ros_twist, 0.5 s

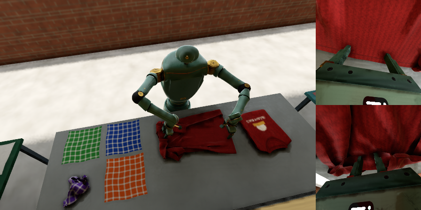R 511 -255 821, 0 -27 -96, 100 0 0, 33. L 580 240 815, 0 0 -100, -100 9 0, 100. Base. Camera 1089 -370 1955, -62 8 -78, 18 98 -4

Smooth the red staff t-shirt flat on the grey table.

right_twist: {linear: {x: -0.001, y: -0.002, z: -0.009}, angular: {x: 0.00, y: 0.00, z: 0.00}}
right_gripper: {position: 0.015}
left_twist: {linear: {x: 0.000, y: 0.000, z: 0.000}, angular: {x: 0.00, y: 0.00, z: 0.00}}
left_gripper: {position: 0.100}
cmd_vel: {linear: {x: 0.000, y: 0.000}, angular: {z: 0.000}}
